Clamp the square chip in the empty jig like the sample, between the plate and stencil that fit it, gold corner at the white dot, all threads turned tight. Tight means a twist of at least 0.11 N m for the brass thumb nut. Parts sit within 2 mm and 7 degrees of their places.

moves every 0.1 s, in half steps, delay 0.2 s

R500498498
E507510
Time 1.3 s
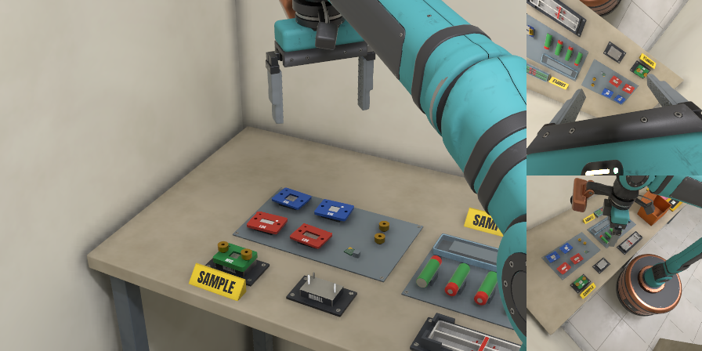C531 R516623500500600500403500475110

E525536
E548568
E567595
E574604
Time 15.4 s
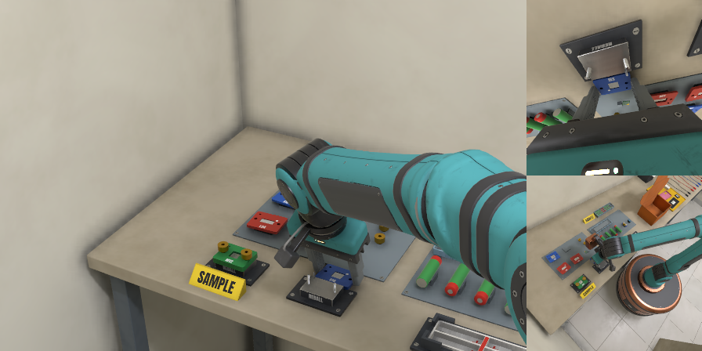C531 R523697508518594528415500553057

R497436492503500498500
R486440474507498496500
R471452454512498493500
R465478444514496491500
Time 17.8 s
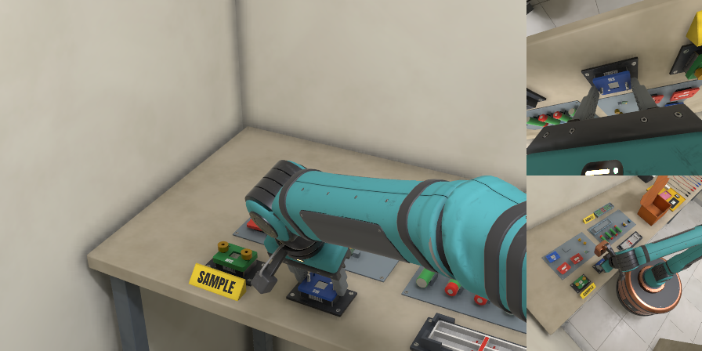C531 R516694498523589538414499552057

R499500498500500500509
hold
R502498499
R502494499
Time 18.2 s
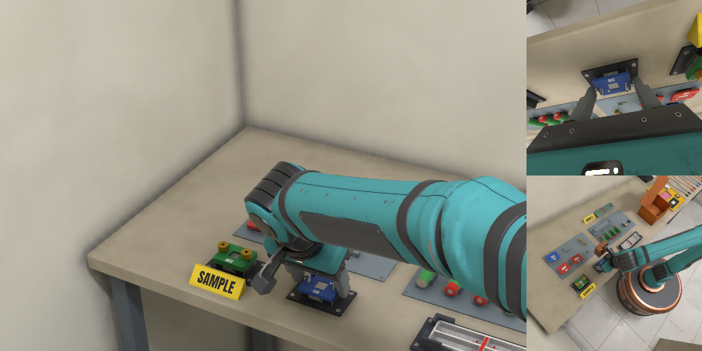C531 R515695498523589538414500552066

R502478499498496501500
R501458502497488502500
R503448512490468506500
R506448527483448507500
R514464546477432507500
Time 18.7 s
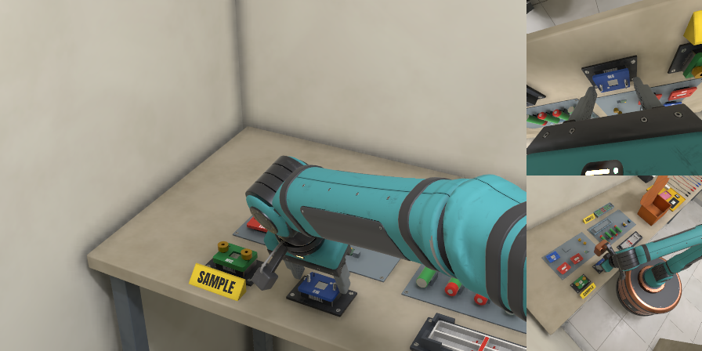C531 R515689498519591538411500545066

R521480558474424506500
R527494567472418504500
R530498574470414501500
R534502575470410495500
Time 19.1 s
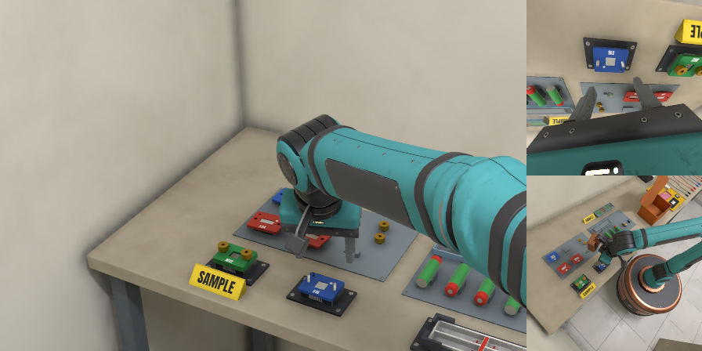C531 R518685506503596529400500509066

R536504576471410491500
R535514568474418487500
R528528554479430487500
R518538533485450490500
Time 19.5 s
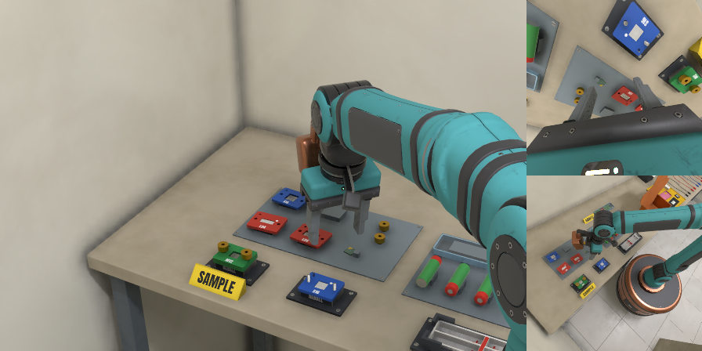C531 R524686521496600507413500451066

R510540514492470494500
R505528504
R501514499
hold
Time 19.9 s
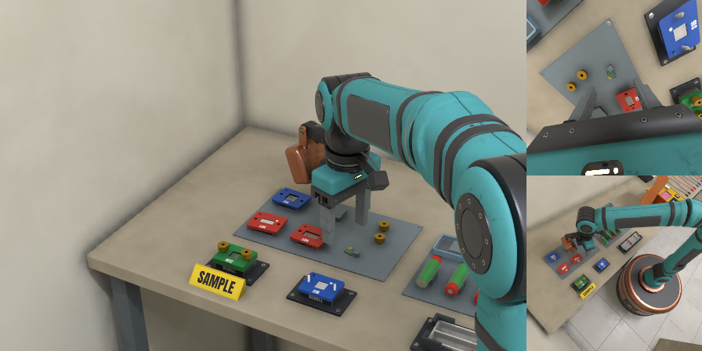C531 R527692526499600500426499433066

hold
hold
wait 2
R501510499500500500460
R501520499500500500460
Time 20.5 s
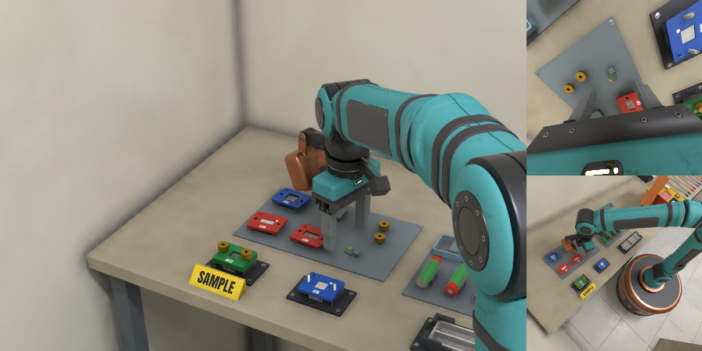C531 R527694526499600500426500432066

R500526500500500500461
R500522500
R501516499
R501510499
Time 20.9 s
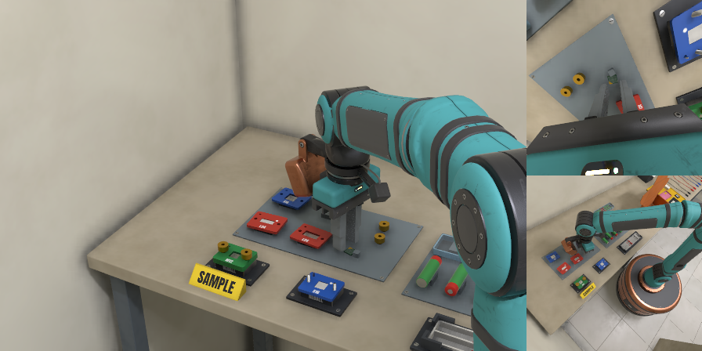C531 R527698526499600500426499432021

hold
hold
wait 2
R499500499500500500488
hold
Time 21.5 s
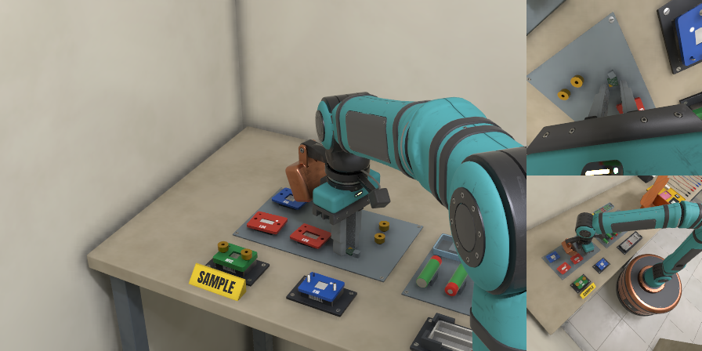C531 R527699526500600500426500432021

hold
hold
R501500499
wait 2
R500484497500502500500
R500464497500506500500
R498440496504516501500
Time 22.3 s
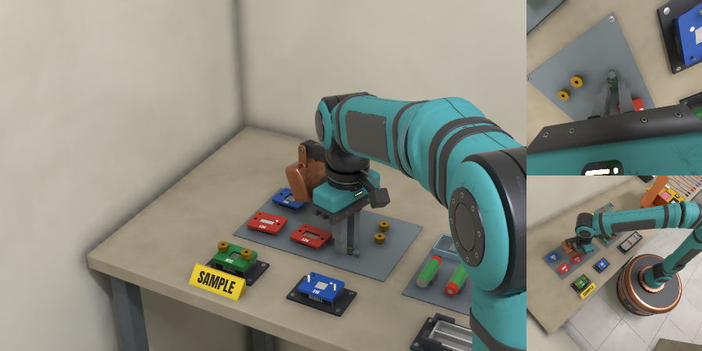C531 R527699526500600500426500433015

R497430489506530503500
R488438471509550505500
R480454454511568506500
R473472438513578506500
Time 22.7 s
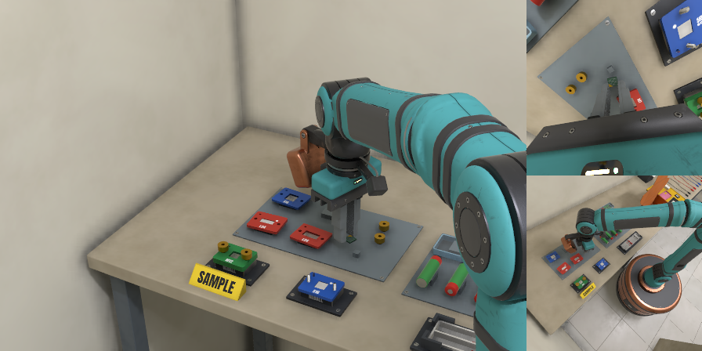C531 R527690525499600502419500442015

R472486430515582505500
R470492428516584503500
R470498428516586501500
R474502430516584499500
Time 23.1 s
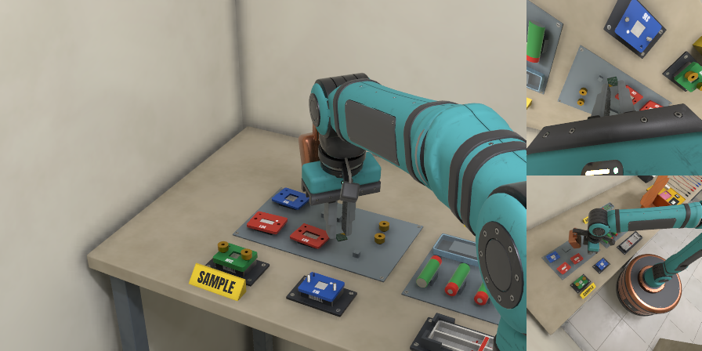C531 R521685513499599512400500492015

R478506433516578497500
R484516446511564496500
R488526462508548498500
R494532481504530498500
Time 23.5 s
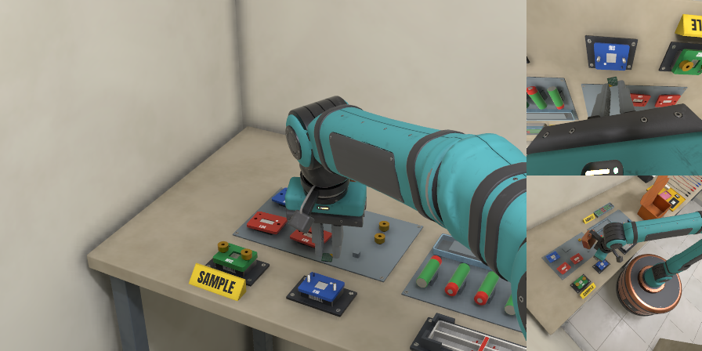C531 R517686501508598520408500539015

R498530492502516499500
R501518497
R501508497
hold
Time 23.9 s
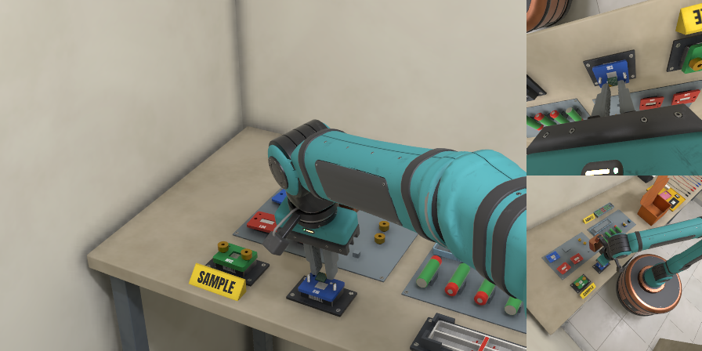C531 R516692499512597520414500551015

hold
hold
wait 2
R500498500504500507500
R499500498508502514500
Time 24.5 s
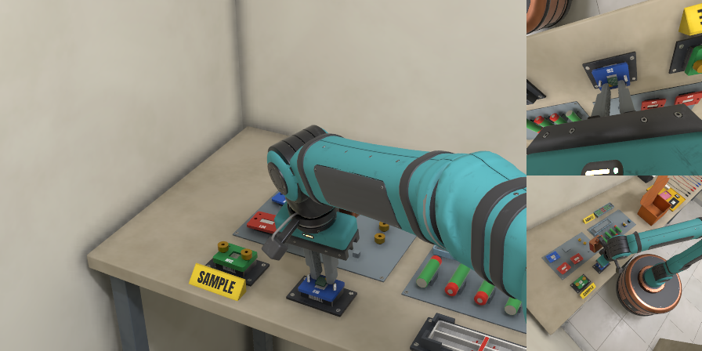C531 R516692499512597520414500551015

R499502498
R501504497506500506500
R500504500
hold
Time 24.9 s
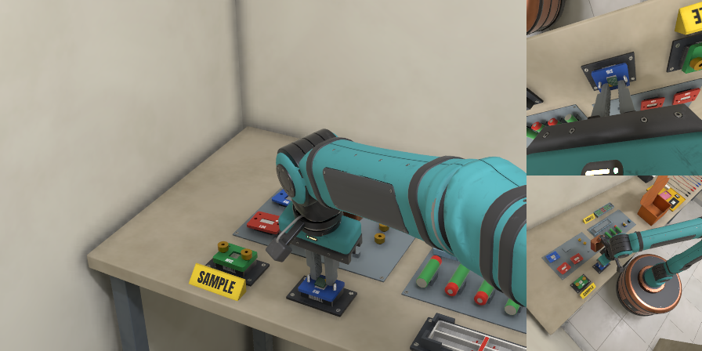C531 R516693499506597524414493551015

R502500499500500500500
R502500496499500498500
hold
R504500495498500497500
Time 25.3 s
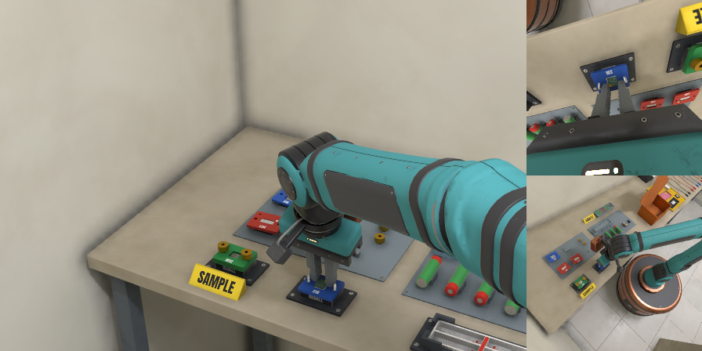C531 R516693499507597524414493551015

R502500496498500497500
R500500496498500497500
R500500496498500497500
R497498495
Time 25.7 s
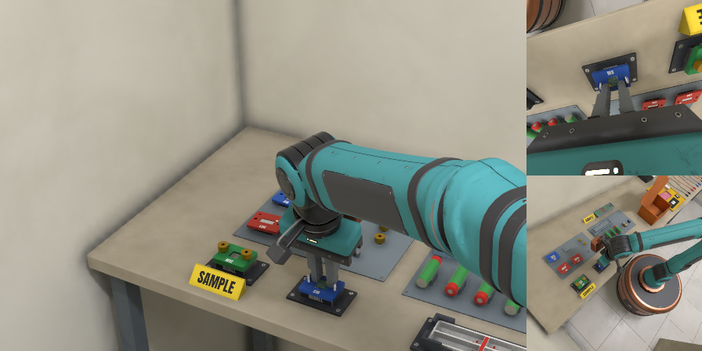C531 R516693499509597523414496551015

hold
hold
hold
hold
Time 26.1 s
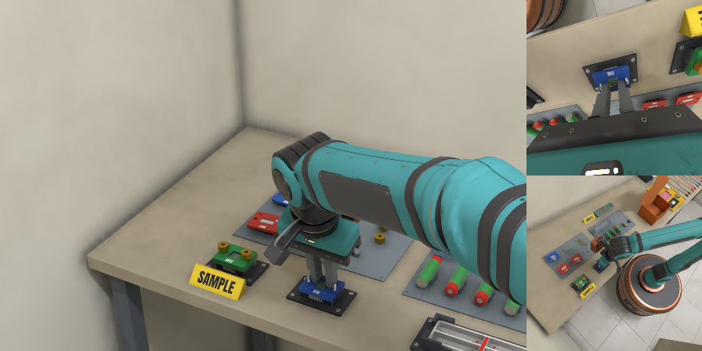C531 R516693498510597523414497551015

hold
R500498496498500501510
R500498496498500501504
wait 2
R502494496
R502486496
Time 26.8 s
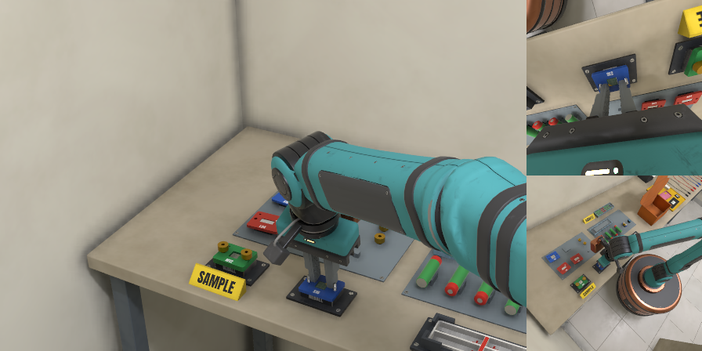C531 R516693499509597522414496551018

R502476496
R502466496
R502468496
hold
hold
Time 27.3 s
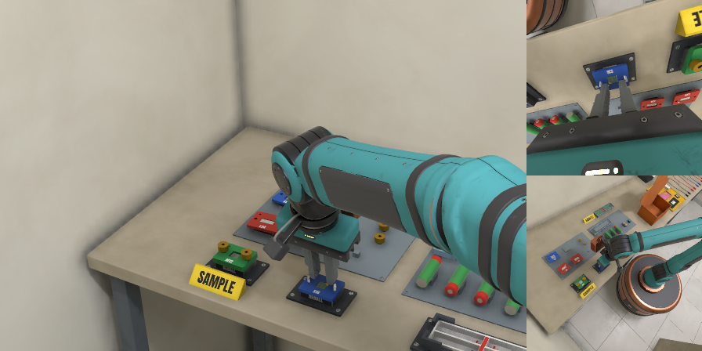C531 R516690498509597522414496551019

hold
hold
hold
R499486510501502497540
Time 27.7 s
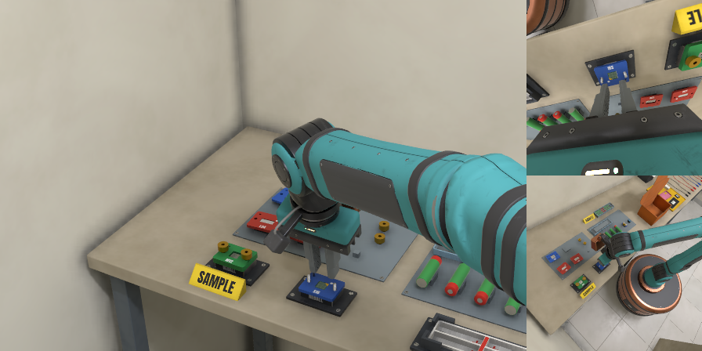C531 R516689498509597522414497551019

R495474526502502496540
R491474559504504495540
R488482587505504497524
R484492611504504495500
R484496621504504495500
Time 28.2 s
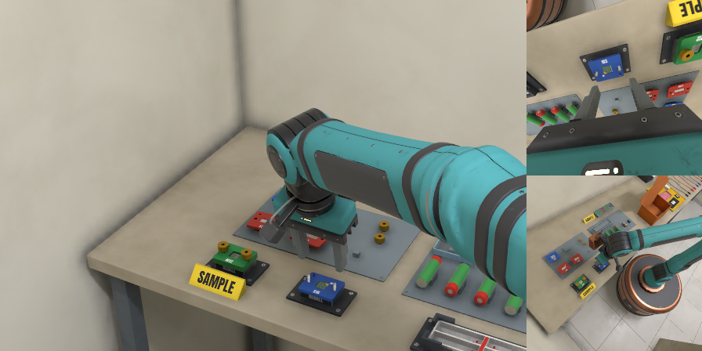C531 R515685507512596523415498553059

R482498625506504494500
R483498625507504496500
R482496624507504496500
R483496624505504497500
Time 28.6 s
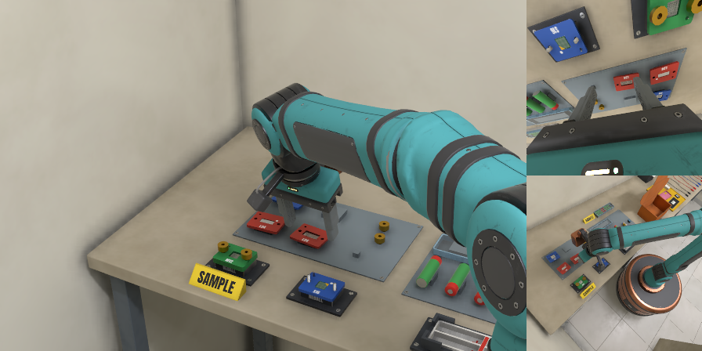C531 R512685526515596525416499555066

R481498623505504497500
R483500621505504497500
R486508607507504495500
R490518587505504497500
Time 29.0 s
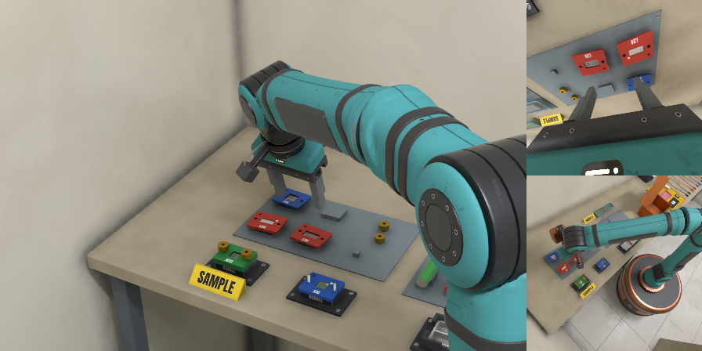C531 R509685548518595527418500557066

R494528553505504497500
R497530524
R501522504
hold
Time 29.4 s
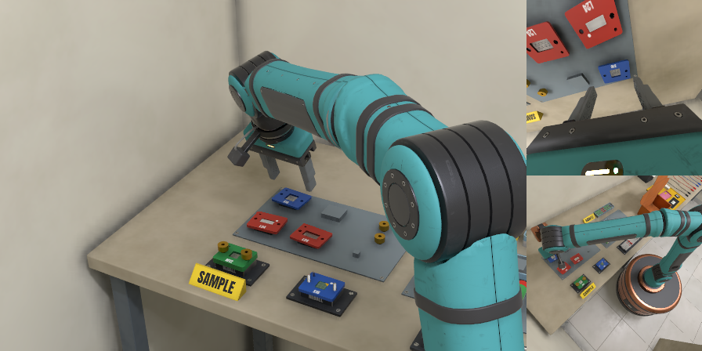C531 R507689563521593529419500559066

hold
hold
hold
hold
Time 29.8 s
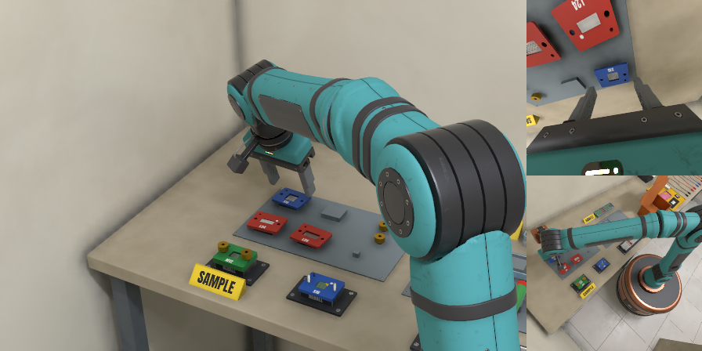C531 R507691563521593529419500559066

hold
R500510500
R500522500
R500528500
R502522499
R502512499
hold
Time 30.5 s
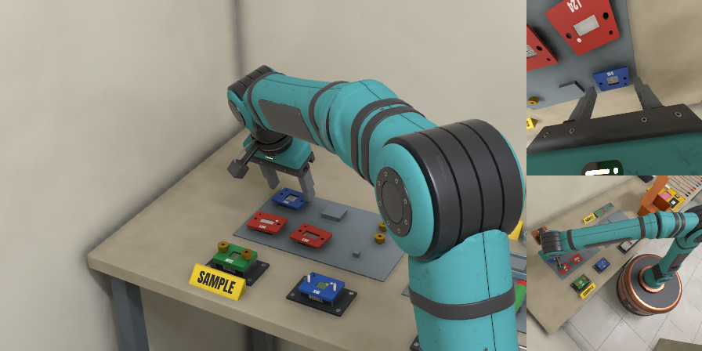C531 R507695563521593529419500559066

hold
R500498497
hold
R500498497500500500479
hold
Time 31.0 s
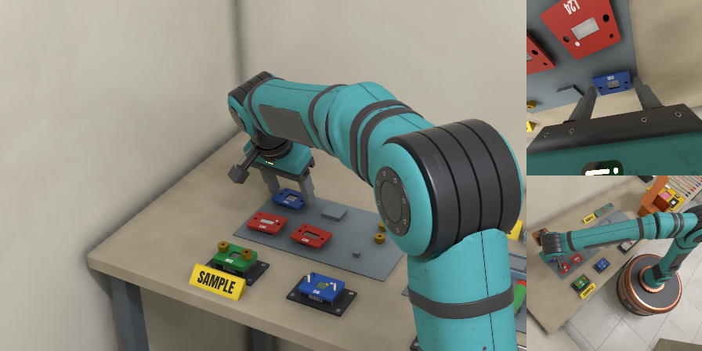C531 R507696563521593529419500559066

hold
hold
R502494499
R502478499
R502460496500498500500
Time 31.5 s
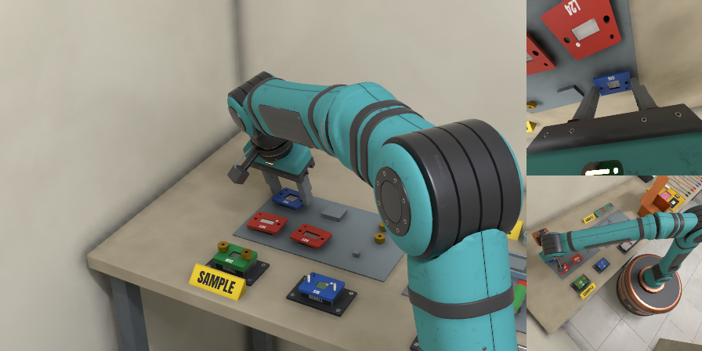C531 R507696563521593529419500559057

R503442483
R505438466500498500500
R509450434500496500500
R513470405
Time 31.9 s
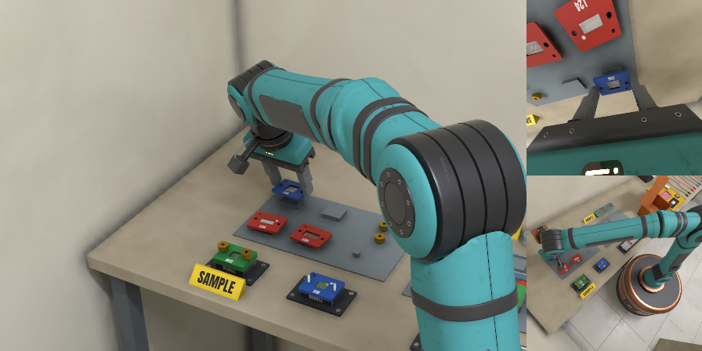C531 R507688561521593529419500558057

R516486384500496500500
R516494377500496500500
R519498375500496500500
R520498376498496501500
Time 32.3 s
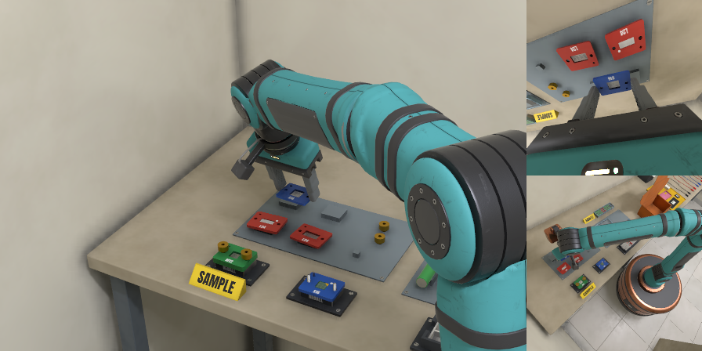C531 R509684543520593530417500556057

R519498374498496501500
R517498374498496501500
R516498375500496500500
R518500379500496500500
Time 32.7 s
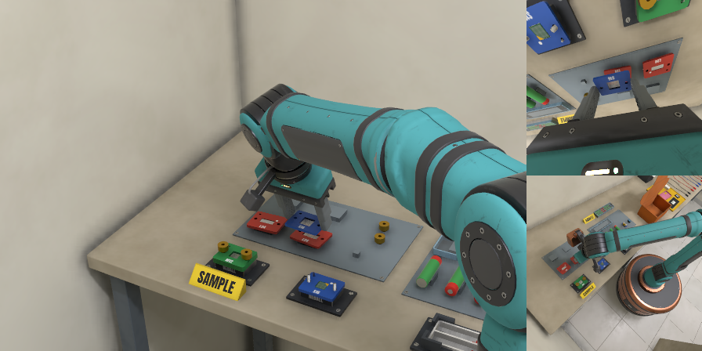C531 R512685521519593531416500554057

R515504393
R513510412497496499500
R509520443
R505524469
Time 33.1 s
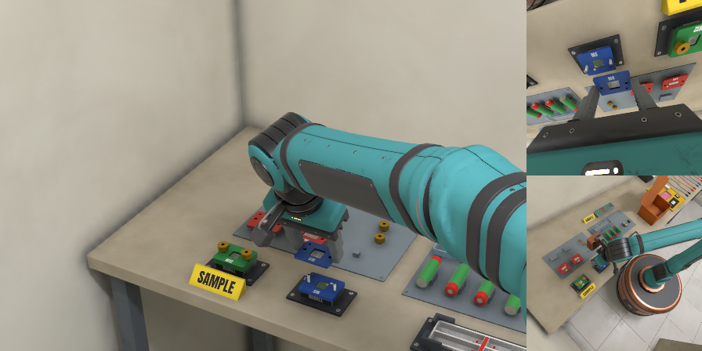C531 R515686500519593531414500552057

R503518489500500500500
R501508497
hold
hold
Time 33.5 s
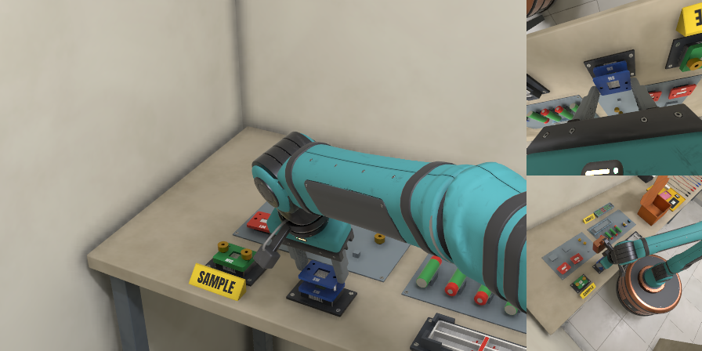C531 R516689498519593531414500551057

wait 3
R501504497
R500510496
R500514496
R501514497
R501514497
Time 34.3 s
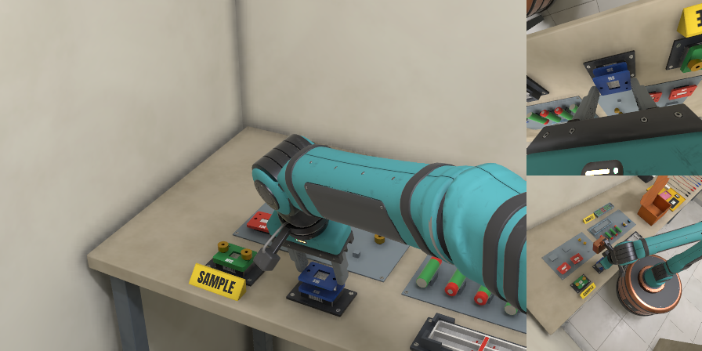C531 R515691498519593531414500551057

R502514499
hold
hold
R499500498
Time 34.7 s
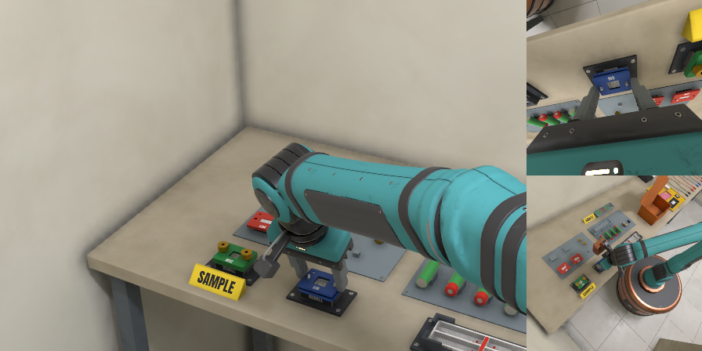C531 R516693498519593531414500551057

hold
hold
R502500499500500500510
hold
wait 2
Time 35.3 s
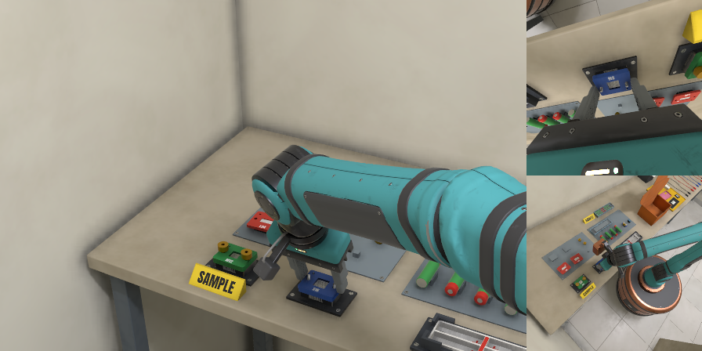C531 R516694498519593531414500551067

R499488498500496500500
R499472498498490501500
R500460500497472502500
R503456505495448503500
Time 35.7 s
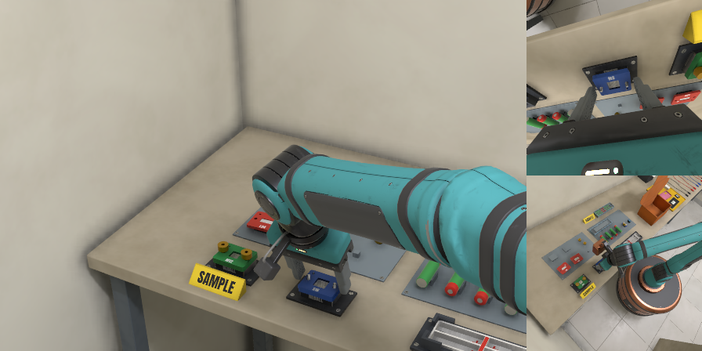C531 R515692498518593531413500549067

R507464514491426505500
R514474524490414502500
R521484532490410501500
R525492535490408499500
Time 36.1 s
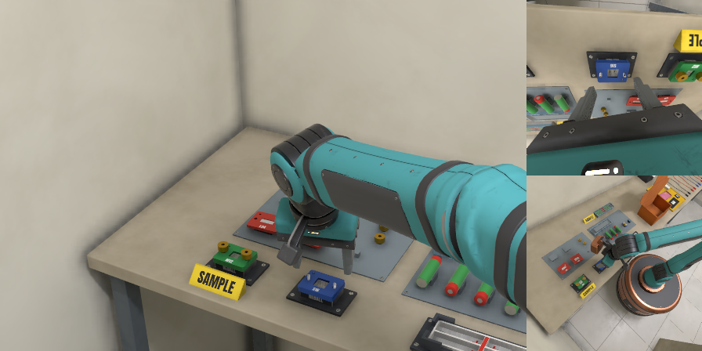C531 R516686500504595530401500513067

R528496536488408498500
R531496539488406496500
R532498539489406495500
R535498538492406494500
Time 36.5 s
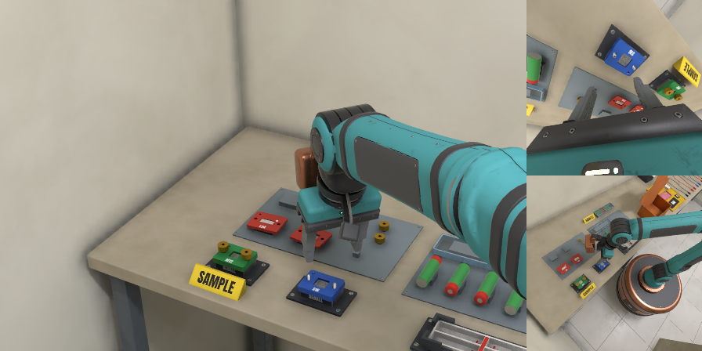C531 R521685507490597522409500458067

R535500537493408493500
R537500537492408491500
R537498540494408490500
R538500540497406488500
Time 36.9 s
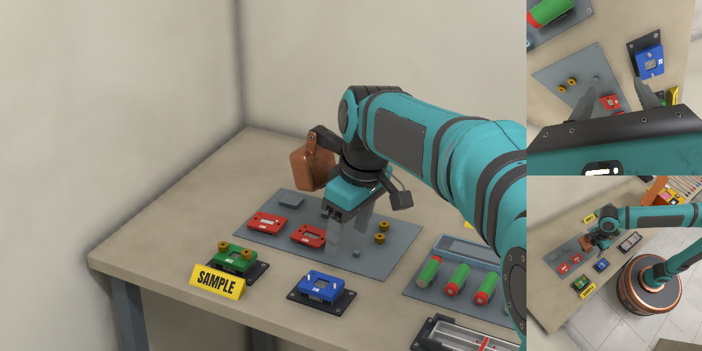C531 R527685514486599509446500416067

R538500540499406487500
R538500539500406487500
R538502539500408488500
R538504540502408488500
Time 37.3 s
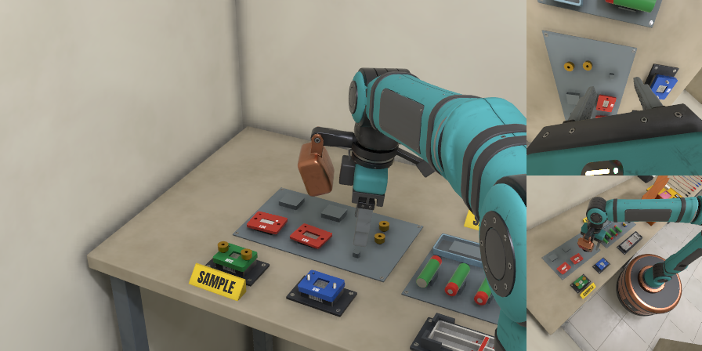C531 R534685521490600501500501400067

R535510539504414488500
R528520531505422489500
R521528522504438491500
R510532511503458495500
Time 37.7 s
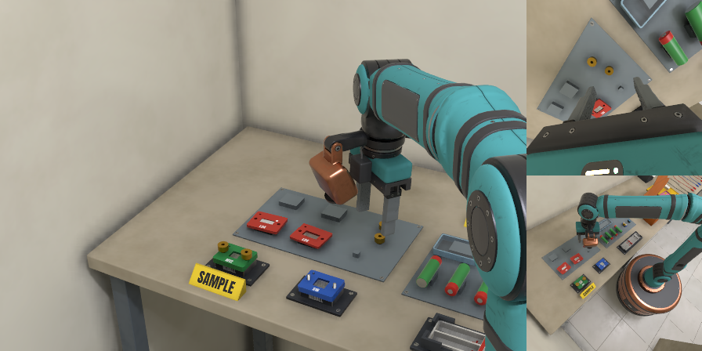C531 R540688528497600499551500414067

R505528504502476497500
hold
hold
hold
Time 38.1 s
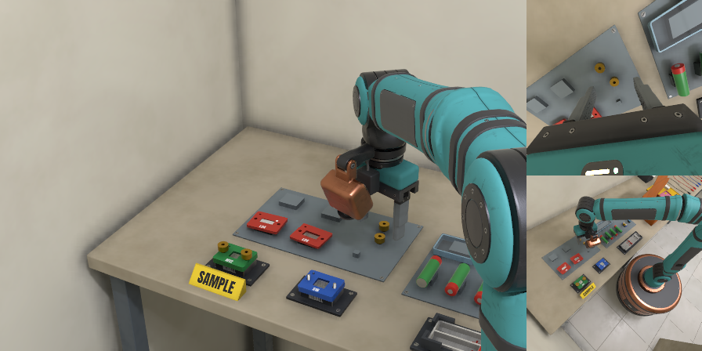C531 R541693530500600500568500426067

R500498497
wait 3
R500512500500502500463
R500524500500504500500
R500530500
R499524499
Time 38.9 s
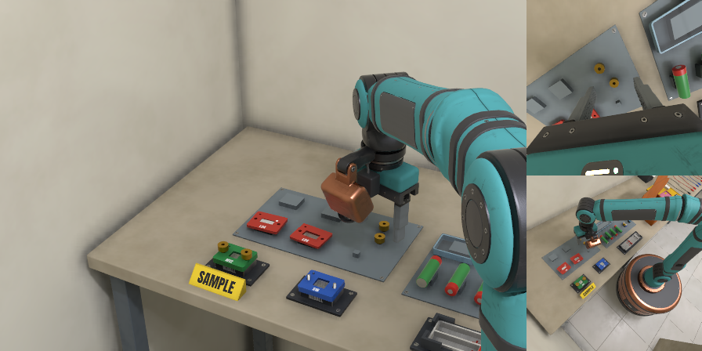C531 R541694529500600500567500426067

R500512497
R500504497
hold
hold
